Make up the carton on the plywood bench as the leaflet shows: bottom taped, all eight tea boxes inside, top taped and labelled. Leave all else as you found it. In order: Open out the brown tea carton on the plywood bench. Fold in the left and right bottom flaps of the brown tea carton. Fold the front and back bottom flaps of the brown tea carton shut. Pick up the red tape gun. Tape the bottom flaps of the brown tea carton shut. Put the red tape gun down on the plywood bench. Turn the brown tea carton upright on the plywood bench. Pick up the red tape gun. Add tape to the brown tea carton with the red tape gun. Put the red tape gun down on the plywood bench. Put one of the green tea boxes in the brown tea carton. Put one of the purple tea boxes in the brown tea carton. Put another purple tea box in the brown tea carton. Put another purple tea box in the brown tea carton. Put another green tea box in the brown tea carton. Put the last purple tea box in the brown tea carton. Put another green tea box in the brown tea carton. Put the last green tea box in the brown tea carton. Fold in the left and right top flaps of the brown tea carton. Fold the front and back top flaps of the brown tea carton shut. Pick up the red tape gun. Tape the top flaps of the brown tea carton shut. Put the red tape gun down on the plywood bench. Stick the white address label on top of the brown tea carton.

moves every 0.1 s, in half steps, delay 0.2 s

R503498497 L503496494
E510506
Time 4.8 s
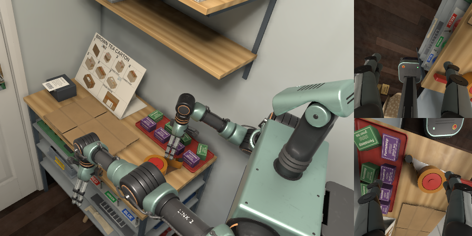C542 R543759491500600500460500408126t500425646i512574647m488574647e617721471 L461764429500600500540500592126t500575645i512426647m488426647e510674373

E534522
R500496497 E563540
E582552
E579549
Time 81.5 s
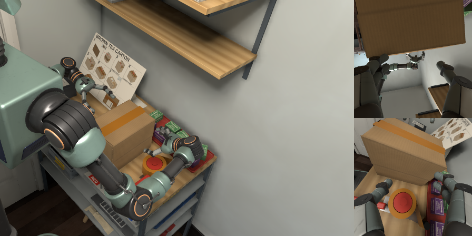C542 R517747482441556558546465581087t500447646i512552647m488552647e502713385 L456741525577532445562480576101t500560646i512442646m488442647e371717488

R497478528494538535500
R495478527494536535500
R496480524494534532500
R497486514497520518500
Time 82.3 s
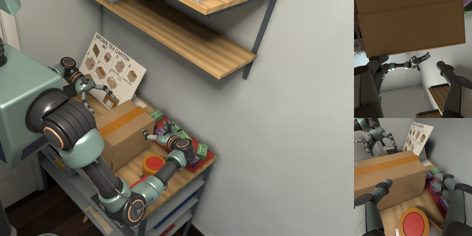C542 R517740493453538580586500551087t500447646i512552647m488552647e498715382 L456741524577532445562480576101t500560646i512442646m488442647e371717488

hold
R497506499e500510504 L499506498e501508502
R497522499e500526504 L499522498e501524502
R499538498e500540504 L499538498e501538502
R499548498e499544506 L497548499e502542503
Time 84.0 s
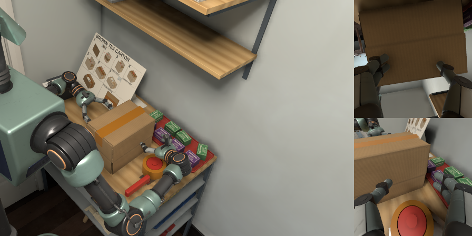C542 R517759493453538580586500550087t500447646i512552647m488552647e498735381 L456761524577532445562480576101t500560646i512442646m488442647e371737488

R467528523 L527528497
R480504513 L515504493502500499500
R486472504 L505472490508502490500
R489448498t500497500 L503448486515502479500
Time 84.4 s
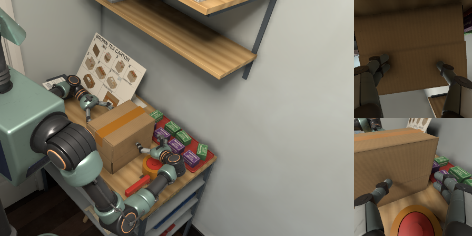C542 R513764497453537580586500550087t500447646i512552647m488552647e493738385 L460766525577532444563481576101t500560646i512442646m488441647e375735489

R489444498500502500500 L502446485521502473500t500499500m500502500
R489454498t500495500 L500456486521504470500
R489464498t500494500 L501466487522504467500t500498500m500503501
R490470499t500494500 L502474489522506467500
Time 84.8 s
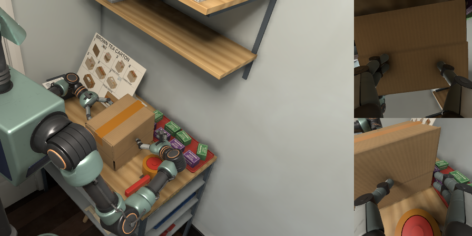C542 R511757496453538580586500551084t500450645i512552647m488552647e495737383 L460758524580528446560466572102t500560645i512442646m488441646e373737487

R490474499t500493500 L502478489523506469500
R489478498 L502480489524506471500t500497500
R489482498t500494500 L501482487524506471500m500504501
R489484498 L503484486523508469500
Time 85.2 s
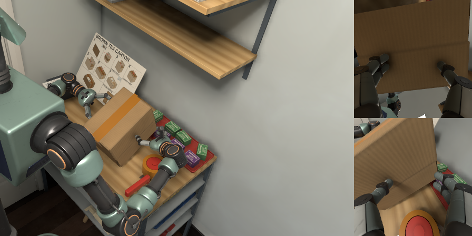C542 R511751495453538579586500551086t500448645i512552647m488552647e497736381 L460752523583518447553442562102t500560645i512442646m488440646e371738485

R489488498t500495500 L504490488524508471500t500497501m500505501
R490492499 L505494490525508472500m500506501
R491496501 L505496490525508472500
R490498499 L504498488525508472500
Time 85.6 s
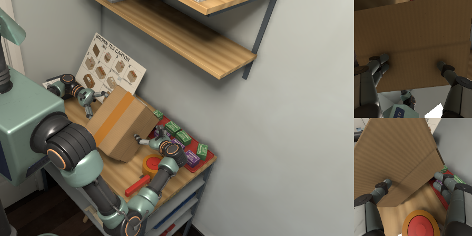C542 R510749494452538579586500552088t500446645i512552647m488552647e498735379 L459750522583511446543425550102t500560645i512442646m488440646e371738485

R490500499 L502500489525508472500m500506501
R490502499t500498500 L502502489526508474500t500496501
R490502499 L504502491528508473500
R490502499t500499500 L504502491528508473500t500495501
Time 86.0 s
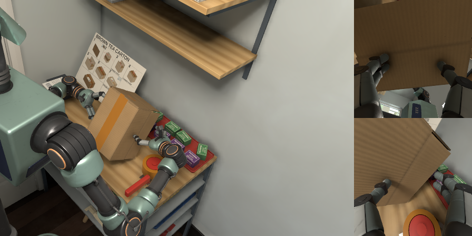C542 R510749493452538579586500552090t500445645i512552647m488552647e498735378 L459750521582505442528410532102t500561645i512442646m488441646e372737487

R493504500t500499500 L501504487529506475500t500494502m500506502
R494504502t500500501 L501506487529504475500
R494504502 L500506486530504476500
R491504501 L500506486528504477500t500494501m500505501
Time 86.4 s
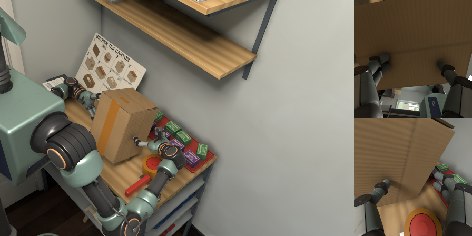C542 R509750492452538579586500552089t500445645i512552647m488552647e497735377 L459751521579500438508401509102t500561645i512442646m488442646e374736489

Rt500498500 L501504487518502487500t500493501
hold
hold
R493494504t500496500 Lm500504500
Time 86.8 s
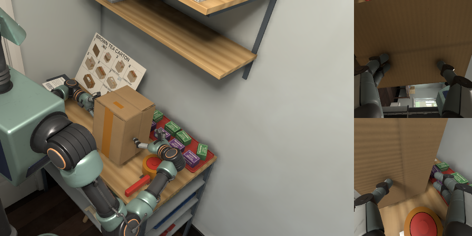C542 R509752492452538579586500552086t500448646i512552647m488552647e497735377 L458753519577499437493401492101t500560646i512442646m488443647e374735489

L505500492504500500500t500493501i500500501
R493498504t500495500 L502502489515502490500m500503500
R492502503 L501506487524502482500
R492504503t500495499 L501508487529502479500t500493500m500498499
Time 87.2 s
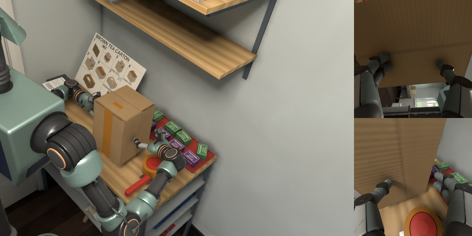C542 R509752492452538579586499552086t500448646i512552647m488552647e497735377 L459753519577499437491401490099t500560646i512442647m488445647e374735489

R492502503501506502500 L501508487531504478500i500502500m500496499
R493502504t500495499 L504508491531504478500t500494500
R493502504t500495500 L507506493531502478500t500495501
R495502503 L507506493531502478500i500504501
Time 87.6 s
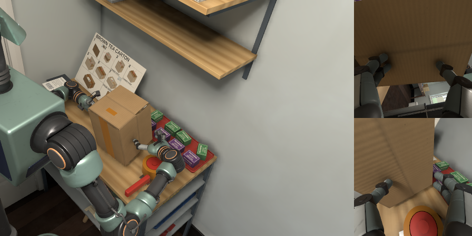C542 R510754491453538580586499551087t500448645i512552647m488552647e496735376 L458755518576499435474408470099t500558645i512440646m488444646e375735489

R495500503 L508506495531502478500
R493502504t500495500 L508506495532504480500t500496501i500505501
R494504506 L508506495533504481500
R494504506 L510506496533504481500
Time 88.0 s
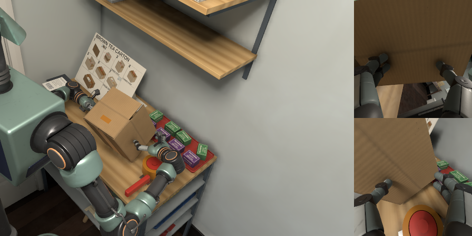C542 R510755491453538580586499551087t500447645i512552647m488552647e496735376 L458756519575501434459423452100t500558645i512440646m488443646e376734490

R494506506 L510508496534506483500i500505501
R494508506 L510510496536508486500
R496508505 L511510495536508486500i500505501
R496510505 L511512495535508488500
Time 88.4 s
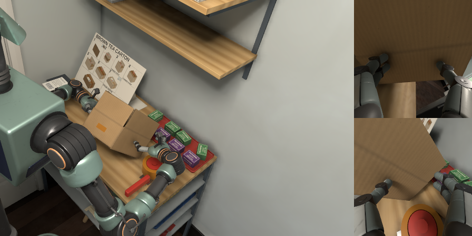C542 R511757492453538580586499551087t500447645i512552647m488552647e495736377 L459759519573508432447443437100t500559645i512441646m488442646e378733493

R495514508t500495501 L510514496535506488500
R495516508 L510516496537504488500i500506501
R495520508 L510520496537504488500
R495522508 L510522494536504486500
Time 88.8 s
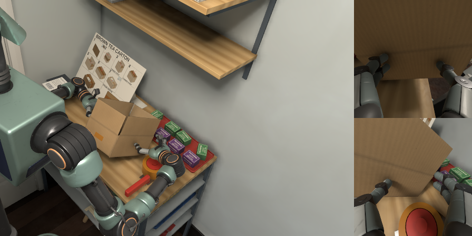C542 R511761492453538580586499551088t500446646i512552647m488552647e495736379 L460762520570519431439466429100t500559645i512441646m488442646e380731494

R495526508 L511524495536502486500
R495530508 L511530495536500489500t500496501i500506501
R496534509 L511536495536500489500
R496538509t500497499 L510540494536500489500i500506501
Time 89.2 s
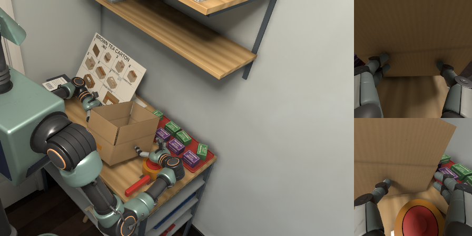C542 R512767493453537580586499551089t500446646i512552647m488552647e494737381 L461768521571530436435492424100t500559645i512442646m488442646e380732492

R496542509 L512542493535500488500
R494536509t500498499 L509536492523500492500
R493526507t500499500 L506526491510500496500
R493514507 L506518491
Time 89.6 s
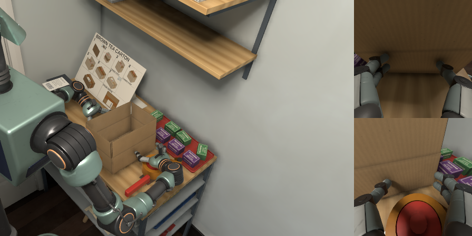C542 R513776493453537580586500551089t500445645i512552647m488552647e492738385 L462776522574539445435517425098t500558646i512443646m488442646e379735489

L505508492
Lt500499500i500503501
hold
R493498504500506500500 L501502494
R504496491500510500500 L493498507500502500500t500501500i500502501
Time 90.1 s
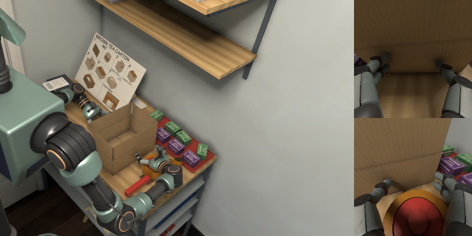C542 R513778493453537580586500551088t500447645i512552647m488552647e492739386 L462779522574539446436519426097t500557646i512444646m488442646e379734489

R517488475500512500500t500498501 L482494521501506502500
R528458466500512500500t500501500 L481476522496504505500t500502500i500499500
R532428468497512499500t500502500 L488460510489498509500i500497500
R529426475491518501500t500502500 L492454503487496513500i500497499
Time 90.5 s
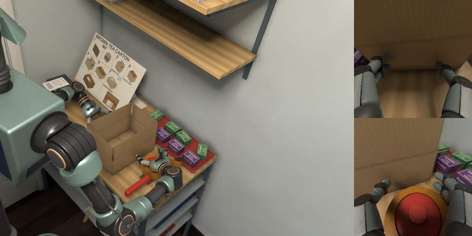C542 R515778491456538582588500547090t500444645i512552647m488552647e492738382 L461779524573540444434519427096t500557646i512445647m488442646e379733491

R527434483485528502500 L489454502487496513500
R524444490481536503500 L490452504489496509500
R523450495481542503500 L495454503491496508500t500501500i500499500
R522450498479546504500 L497452502495498508500
